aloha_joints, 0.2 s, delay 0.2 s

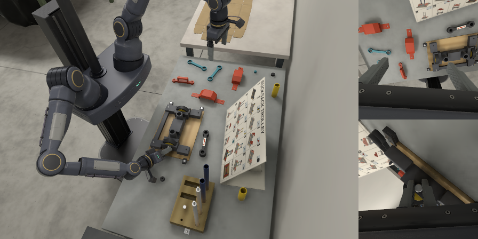R joints 62 91 43 89 -14 33 12, 448 -111 40, 18 89 -41, -68 -19 -71, 14. L joints -2 27 0 79 -21 75 8, 517 256 402, 0 0 -100, 0 -100 0, 110. Torso joints 590. Base. Camera 905 -532 1095, -39 46 -80, 84 54 -10
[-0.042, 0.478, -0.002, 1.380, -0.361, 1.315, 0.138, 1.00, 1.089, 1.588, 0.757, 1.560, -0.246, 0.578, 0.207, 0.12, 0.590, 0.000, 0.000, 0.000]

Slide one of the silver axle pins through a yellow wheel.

[-0.042, 0.478, -0.002, 1.380, -0.361, 1.315, 0.137, 1.00, 1.092, 1.598, 0.761, 1.553, -0.246, 0.585, 0.200, 0.26, 0.590, 0.000, 0.000, 0.000]
